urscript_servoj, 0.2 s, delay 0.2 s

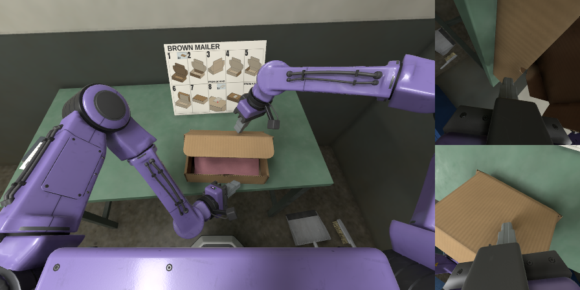R joints 115 34 56 101 -41 -64 33, 496 -73 1008, -3 31 -95, 57 -78 -27, 0. L joints 97 0 33 128 -43 90 46, 337 -61 895, 63 -66 -42, 59 5 80, 0. Torso joints 812. Base. Head 0 58. Camera 119 0 1513, 52 0 -85, 0 -100 0
servoj([2.0123, 0.5860, 0.9764, 1.7553, -0.7111, -1.1140, 0.5766]) # right
rq_move(255) # right
servoj([1.6889, 0.0063, 0.5833, 2.2381, -0.7550, 1.5641, 0.7981]) # left
rq_move(255) # left
set_torso([0.812])
set_base([0.000, 0.000, 0.0000])
set_head([0.0003, 1.0199])

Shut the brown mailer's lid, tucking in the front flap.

servoj([1.7026, -0.0027, 0.5578, 2.2678, -0.8220, 1.6610, 0.7431]) # left
rq_move(254) # left
set_base([0.000, 0.000, 0.0003])
